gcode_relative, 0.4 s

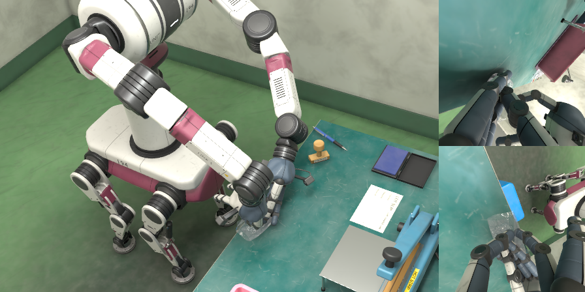R 625 -320 50, -28 19 -94, -90 28 32, 0, tips 0 -4 145, 23 94 136, 0 11 151, -23 95 135. L 659 -273 38, 13 -84 -53, 53 -39 75, 0, tips 0 -16 145, 23 -9 155, 0 -25 158, -23 -10 155. Camera 1226 -1113 1268, -46 56 -69, 83 54 -12

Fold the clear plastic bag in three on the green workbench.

T1 G91 G1 X2.6 Y-0.2 Z-1.7
